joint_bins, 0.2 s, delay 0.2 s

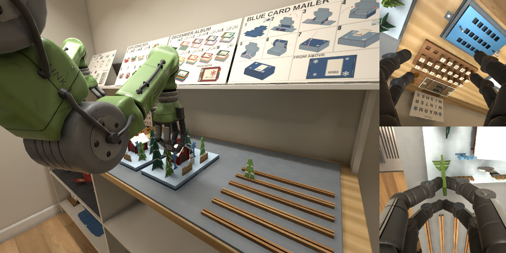R joints -21 -16 37 98 114 155 135, 401 -76 134, 4 1 -100, 100 -1 4, 0, tips 18 -5 146, 18 7 146, -18 4 145, -18 -5 145. L joints 39 -10 53 86 70 -159 -28, 412 466 235, 16 13 -98, -53 85 2, 85, tips 18 50 147, 18 -51 146, -18 -51 146, -18 51 146. Torso joints 796. Base. Camera 36 -446 348, 75 61 -27, 62 -78 -5

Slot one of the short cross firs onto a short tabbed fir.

128 130 122 130 132 123 132 0 128 128 128 128 128 128 128 128 128 128 128 128 128 128 128 128 128 128 128 171 128 128 128 128 128 128 128 128 128 128 128 128 128 128 128 128
